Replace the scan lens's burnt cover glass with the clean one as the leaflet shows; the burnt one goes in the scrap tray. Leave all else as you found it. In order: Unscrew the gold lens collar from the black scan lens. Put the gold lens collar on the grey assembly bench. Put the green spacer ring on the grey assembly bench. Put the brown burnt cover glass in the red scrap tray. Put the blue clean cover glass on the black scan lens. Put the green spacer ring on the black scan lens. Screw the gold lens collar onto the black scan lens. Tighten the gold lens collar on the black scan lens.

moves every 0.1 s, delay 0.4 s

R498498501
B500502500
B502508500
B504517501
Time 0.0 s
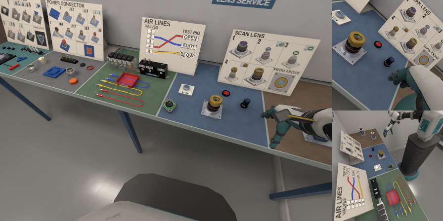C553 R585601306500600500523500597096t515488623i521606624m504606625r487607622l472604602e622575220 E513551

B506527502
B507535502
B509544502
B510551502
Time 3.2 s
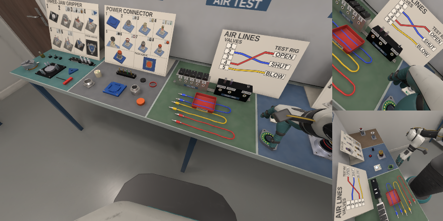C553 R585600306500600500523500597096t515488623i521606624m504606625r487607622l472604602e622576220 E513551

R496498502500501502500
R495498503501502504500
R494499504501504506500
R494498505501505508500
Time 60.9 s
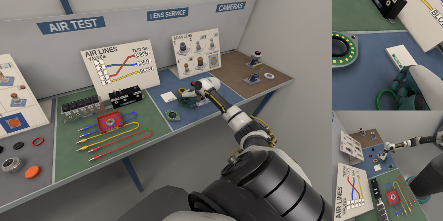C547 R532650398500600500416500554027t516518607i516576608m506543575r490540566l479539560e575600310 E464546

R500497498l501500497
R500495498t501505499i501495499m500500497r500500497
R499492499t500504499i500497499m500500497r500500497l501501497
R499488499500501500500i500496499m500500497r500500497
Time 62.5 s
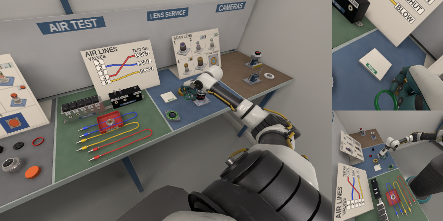C547 R532629398500600500444500583024t516520607i516574608m506544563r490541557l478541551e586588309 E464546

R525495515500521500500
R525498515500521500500
R525499514500520499500
R524499514500520499500
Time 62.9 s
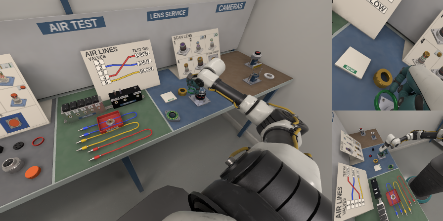C547 R539622403500600500469500595025t516520607i516574608m506545563r490543556l478542551e588585310 E464546

R522500513500519499500
R518502510500518500500
R513505507500517500500
R507508503500516499500
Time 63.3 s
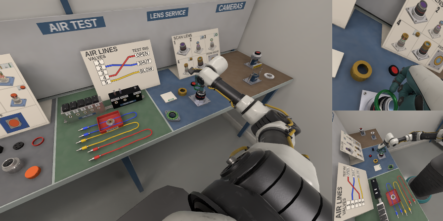C547 R549622409500600500496500600025t516520607i516574608m506545563r490543556l478542551e584589311 E464546

R502507501500512499500
hold
hold
hold
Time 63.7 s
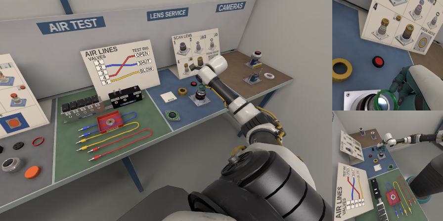C547 R555624412499600499519501598025t516520607i516574608m506545563r490543556l478542551e577595313 E464546

hold
R501504498
R501509498
R501510498
R500507499
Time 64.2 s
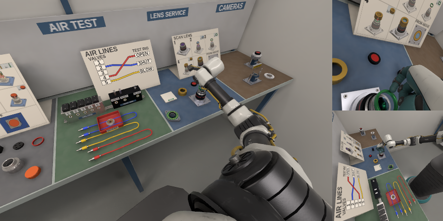C547 R555626412500600499524500597025t516520607i516574608m506545563r490543556l478542551e575597314 E464546

R500503499
hold
hold
hold
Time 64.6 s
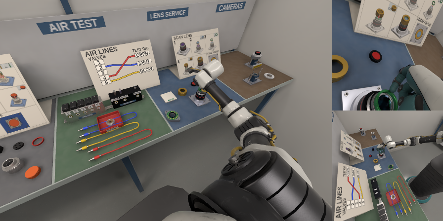C547 R556629412500600499524501597025t516520607i516574608m506545563r490543556l478542551e575598313 E464546

Rt500503499i500497499
Rt500501500i500499500
Rt499498500i500502500
Rt499496502i499504500
Rt499495503i499505501
Rt500497502
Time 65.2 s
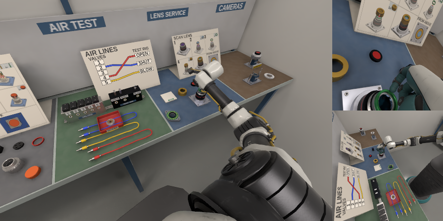C547 R556629412500600500524500597025t516520607i516574607m506545563r490543556l478542551e575598313 E464546

Rt500499500m500499505r500498504l500499502
Ri500501501m500498507l501498505
R499495499t500500499m500498507r500498507l500499504
R500489499m500500506r500500504
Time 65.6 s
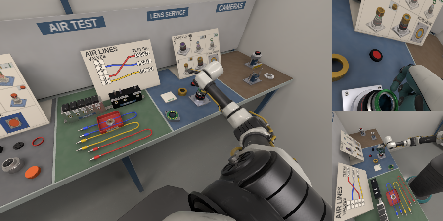C547 R556630412500600499524501597031t515515609i516578608m506545563r490543556l478542551e575598312 E464546

R500481499m500500505r500500502l500500502
R500472498r500500502
R499472498
Rr500500502l500500502
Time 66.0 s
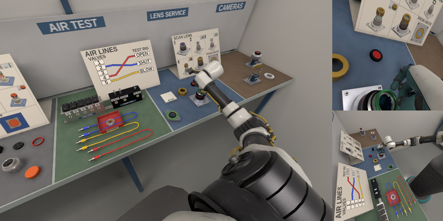C547 R556629412500600499524501597031t516515608i516579609m506543570r490541561l478540555e575598313 E464546

R499493499r500500502
hold
Rl501500501
Rr500499501
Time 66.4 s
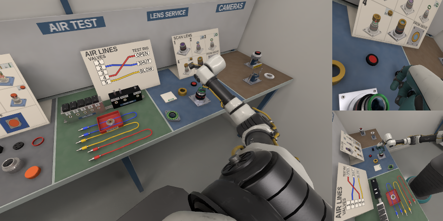C547 R556621412500600500524500597031t516515608i516579609m506543574r490541564l478540557e576594314 E464546

Rt500498503i500502504m500500503
Rt502492511i501510512m499503520
Rt501483515i504520515m498524542
Rt498477511i506521510m500547545l500499500
Rt499482505i506514503m501559530
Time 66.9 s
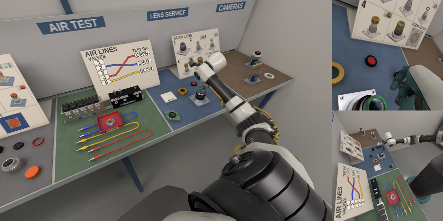C547 R556620412500600499524500597031t516515608i516579609m506543574r490540566l479540559e576594314 E464546

Rt500489500i505505500m502537510
Rt500496500i503502500m501521501
hold
Rm500505500
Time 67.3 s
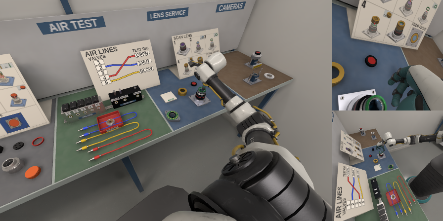C547 R556620412500600499524500597078t515495623i520602625m505574621r490540566l479539559e576594314 E464546

R498498499t500506501i500494501m500495499
R487498506501498500500t500515502i500488501m500489500
R472498515501494500500i500487500m500488500
R456498524500491500500i500489500m500487501
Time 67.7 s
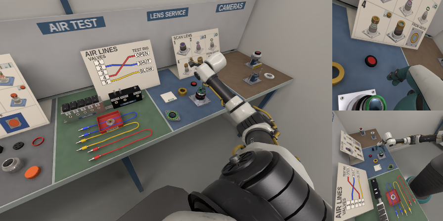C547 R556620412500600499524500597096t515488623i524606624m506605626r490540566l479539559e576594314 E464546

R448499528500490500500i500495500m500495500
R446509528500489500500i500496500m500495500
R452520525501489499500t500501498
R468531516501489499500t500496500i500497500m500497500
